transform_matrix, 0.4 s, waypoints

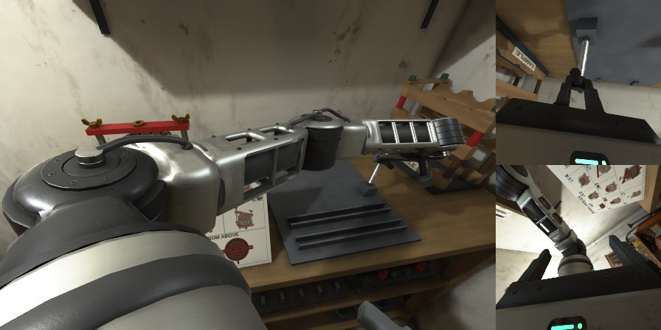R 169 60 273, -25 96 11, -50 -3 -86, 110. L 698 277 156, 42 51 -75, -78 63 0, 23. Base. Head 57 38. Camera 87 73 522, 43 66 -61, 84 -54 0
right matrix: 0.827 -0.504 -0.248 0.169 0.269 -0.033 0.963 0.060 -0.494 -0.863 0.109 0.273; gripper: 0.110
left matrix: -0.474 -0.775 0.417 0.698 -0.582 0.631 0.513 0.277 -0.661 0.000 -0.750 0.156; gripper: 0.023
base: 0.000 0.000 0.000
head: 0.999 0.661

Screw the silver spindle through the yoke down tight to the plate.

right matrix: 0.827 -0.505 -0.248 0.169 0.269 -0.033 0.963 0.061 -0.494 -0.863 0.109 0.273
left matrix: -0.462 -0.781 0.421 0.694 -0.592 0.625 0.509 0.280 -0.661 -0.014 -0.751 0.201; gripper: 0.000
